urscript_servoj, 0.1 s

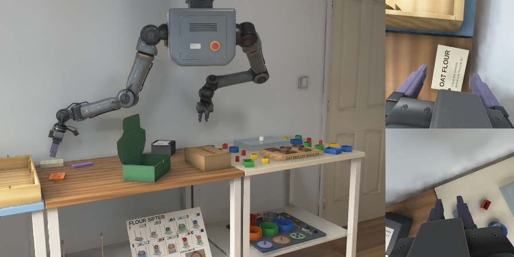R joints 48 31 -93 116 -58 -75 145, 371 -68 189, 56 4 -83, 11 -99 3, 30. L joints 4 17 73 63 18 -62 11, 133 781 70, -7 32 -94, 98 20 0, 94. Torso joints 687. Base. Camera -1943 304 515, 98 -13 -16, -13 -99 -2
servoj([0.8401, 0.5362, -1.6273, 2.0169, -1.0128, -1.3137, 2.5225]) # right
rq_move(173) # right
servoj([0.0722, 0.2942, 1.2697, 1.1056, 0.3078, -1.0889, 0.1967]) # left
rq_move(0) # left
set_torso([0.687])
set_base([0.000, 0.000, 0.0000])

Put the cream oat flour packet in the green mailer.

servoj([0.8389, 0.5361, -1.6263, 2.0162, -1.0138, -1.3141, 2.5227]) # right
servoj([0.0761, 0.3027, 1.2683, 1.0765, 0.2993, -1.0545, 0.1974]) # left
set_base([0.000, 0.000, 0.0002])
